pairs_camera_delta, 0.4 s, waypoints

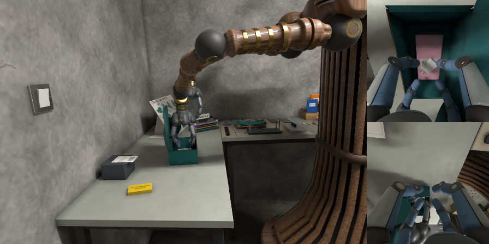R 61 -38 1398, 7 100 -5, 65 -9 -76, 39, tips 0 -29 179, 29 0 179, 0 29 179, -30 0 179. L 4 112 1228, 7 97 22, -73 20 -65, 66, tips 0 43 179, 43 0 179, 0 -43 179, -43 0 179. Base. Camera 1236, -8 -97 -21

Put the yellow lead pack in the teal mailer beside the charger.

R: position x=+0 y=+0 z=+0 grip=-1 thumb thumb_x=+0 thumb_y=+0 thumb_z=+0 index index_x=+0 index_y=+0 index_z=+0 middle middle_x=+1 middle_y=+1 middle_z=+0 ring ring_x=+0 ring_y=-1 ring_z=+0 | L: position x=+16 y=-42 z=-50 rotation rx=+0.0 ry=+0.0 rz=-0.1 grip=+35 thumb thumb_x=+0 thumb_y=+19 thumb_z=+0 index index_x=+20 index_y=+0 index_z=+0 middle middle_x=+0 middle_y=-20 middle_z=+0 ring ring_x=-19 ring_y=+0 ring_z=+0 | base forward=+1 left=+0 turn_left=+0.0
